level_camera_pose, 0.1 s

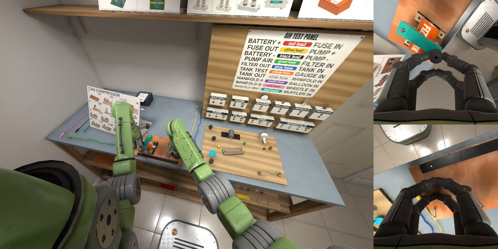R -54 709 393, -1 100 0, -87 -1 50, 0, tips 18 -4 145, 18 5 145, -18 5 145, -18 -4 145. L -271 616 409, 1 100 0, 33 0 -94, 20, tips 19 18 146, 18 -18 146, -18 -4 142, -18 7 142. Base. Camera 741, 0 74 67, 100 0 0
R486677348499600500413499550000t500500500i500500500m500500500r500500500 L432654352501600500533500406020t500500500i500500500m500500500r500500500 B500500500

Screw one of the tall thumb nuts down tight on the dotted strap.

R487681348500600500413500550000t500526485i500464475m500465476r500535476 L432654355501600500482500402005t499482493i500524490m500510495r500490495
